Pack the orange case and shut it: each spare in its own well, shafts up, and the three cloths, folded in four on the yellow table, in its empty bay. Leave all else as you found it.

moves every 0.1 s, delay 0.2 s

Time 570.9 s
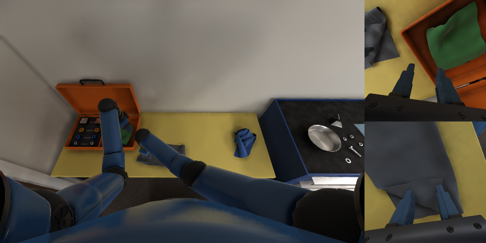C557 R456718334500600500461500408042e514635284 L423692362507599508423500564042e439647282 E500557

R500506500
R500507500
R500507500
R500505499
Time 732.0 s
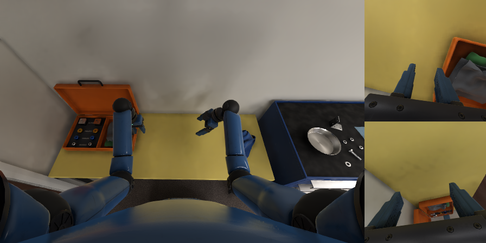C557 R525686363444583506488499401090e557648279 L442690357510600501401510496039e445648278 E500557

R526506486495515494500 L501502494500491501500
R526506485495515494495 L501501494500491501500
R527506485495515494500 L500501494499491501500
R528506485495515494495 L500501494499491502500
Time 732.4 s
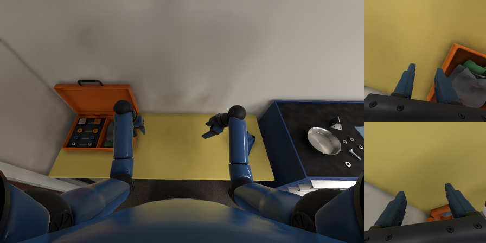C557 R535688358453587511468495405075e558651271 L442690355508600501402508485039e446649276 E500557

R527506485495515493500 L501502494500491502500
R527506485495515493494 L501502494500491501500
R527506485495515494500 L501501494499491501500
R527506484495515494496 L501501495499491501500
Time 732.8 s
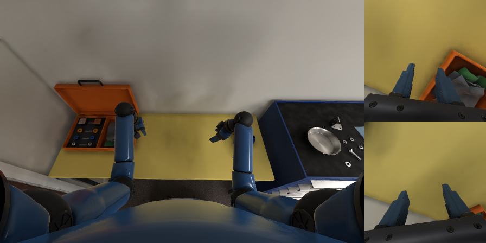C557 R549691350466593514444492418065e559652264 L443691352505600501405505469042e446650273 E500557

R527505484495515494500 L501502495499491501500
R528505484494515494495 L501502494500491501500
R528505484494515493500 L501501493500491501500
R527506484495515493495 L501501494499491501500
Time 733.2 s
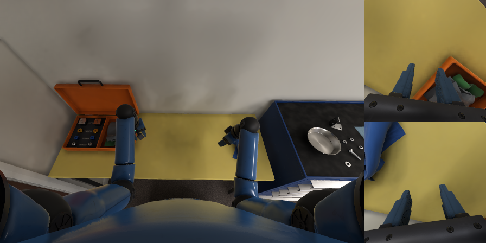C557 R560694344476596514427492432055e559653258 L443692350504600501409504458042e447651271 E500557

R526506484495515494500 L501501495499491502500
R525505485496514494497 L500502494500492502500
R522504487496511495500 L500502495500493501500
R518503489496509496500 L501501496499494500500
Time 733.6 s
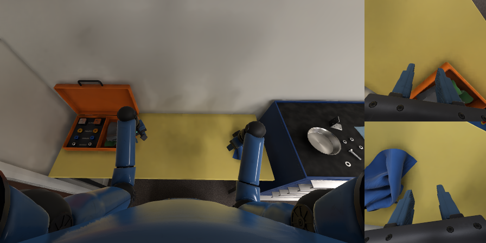C557 R572696337488599510413495451045e558653255 L444693347502600500416502445042e447651269 E500557

R513502492497508497500 L501500497500495500500
R508502494498505497500 L500500498500497500500
R505501497
hold
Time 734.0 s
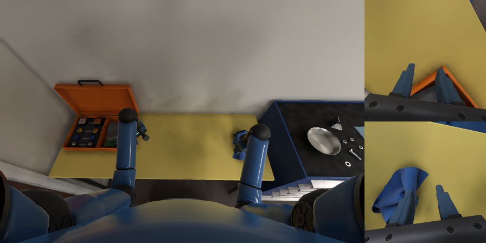C557 R581698331497600505405499468042e558653254 L444693345500600500423500436042e448652267 E500557

hold
hold
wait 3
R501500499500501500500 L501500500
hold
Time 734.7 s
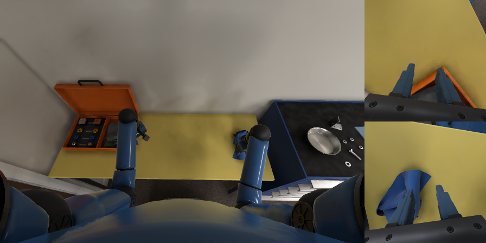C557 R583698331499600505405500469042e558653253 L444693345500600500424500436042e448652267 E500557

hold
L500499500
R500500500500500500489
R499505501500503500500
R498512502499507500475
R497517502498511500500
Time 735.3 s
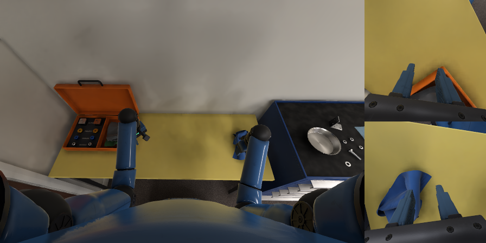C557 R583698330499600505404500470042e558653253 L444693345500600500424500436042e448652267 E500557

R497519503498513500481
R497520503498513500500
R498520502498512499495
R499518501499509499500
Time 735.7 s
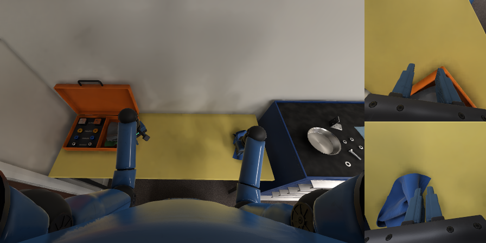C557 R582705332499600502401500485004e558653254 L444693345500600500424500436042e448652267 E500557

R500514501500505500500
R501513501
R501513500
R501512500500500500500
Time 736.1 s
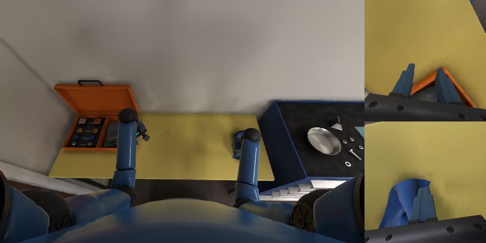C557 R581713332500600500400500498000e559653255 L444693345500600500424500436042e448652267 E500557

R501510500
R501506500
hold
hold
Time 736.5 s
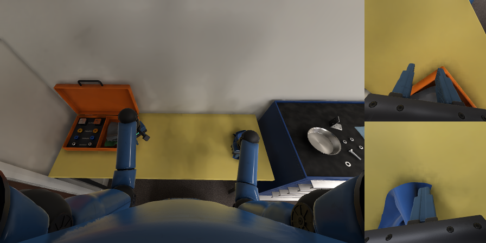C557 R582719332500600500400500499000e559653256 L444693345500600500424500436042e448652267 E500557

hold
R500502500
R500505500
R500505500
R500505500
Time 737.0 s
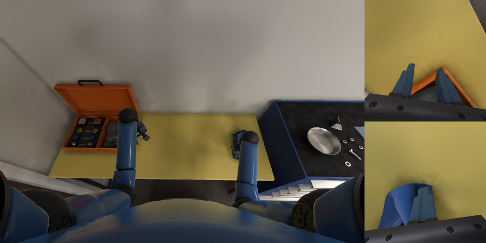C557 R582720332500600500400500499000e559653256 L444693345500600500424500436042e448652267 E500557

R500503500
hold
hold
R493502499 L495500499500495501500
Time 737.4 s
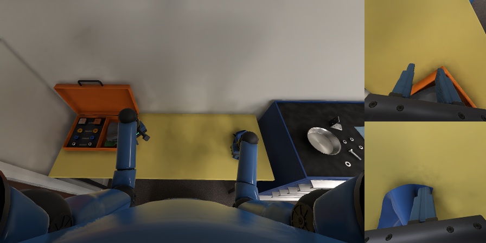C557 R582722333500600500400500499000e559653256 L444693345500600500424500436042e448652267 E500557

R485502498 L491500498500491501500
R479502496 L489500497500491500500
R476502495 L488500497500491500500
R475502495 L488500497500490500500
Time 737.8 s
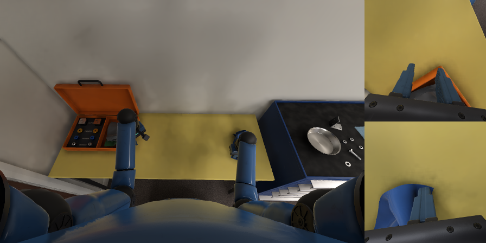C557 R579722332500600501400500499000e558653255 L442693344500600500428500430042e447652266 E500557

R475502496 L488500497500490500500
R475502496 L489500497500490500500
R475502496 L489500497500490500500
R475502496 L489500497500490500500
